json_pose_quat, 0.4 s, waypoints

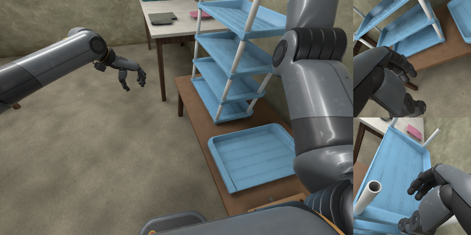R 646 -442 1203, 0 0 -100, 97 -22 1, 46, tips 17 15 124, 26 78 124, 6 78 125, -13 40 67. L 638 78 889, 0 0 -100, -42 91 0, 46, tips 17 -15 123, 26 -78 124, 6 -78 124, -15 -78 121. Base. Head -10 50. Camera 126 -13 1258, 63 -11 -77, -17 -98 0
{"right": {"position": [0.646, -0.442, 1.203], "rotation": [0.003, 0.782, 0.623, 0.001], "gripper": 0.046, "thumb": [0.017, 0.015, 0.124], "index": [0.026, 0.078, 0.124], "middle": [0.006, 0.078, 0.125], "ring": [-0.013, 0.040, 0.067]}, "left": {"position": [0.638, 0.078, 0.889], "rotation": [0.000, -0.213, 0.977, 0.001], "gripper": 0.046, "thumb": [0.017, -0.015, 0.123], "index": [0.026, -0.078, 0.124], "middle": [0.006, -0.078, 0.124], "ring": [-0.015, -0.078, 0.121]}, "base": [0.000, 0.000, 0.000], "head": [-0.175, 0.873]}

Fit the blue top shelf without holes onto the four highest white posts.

{"right": {"position": [0.644, -0.444, 1.135], "rotation": [0.003, 0.789, 0.614, 0.000], "thumb": [0.017, 0.015, 0.123], "middle": [0.006, 0.078, 0.124]}, "left": {"position": [0.636, 0.074, 0.820], "rotation": [0.000, -0.209, 0.978, 0.001], "index": [0.027, -0.078, 0.124], "ring": [-0.015, -0.079, 0.121]}}
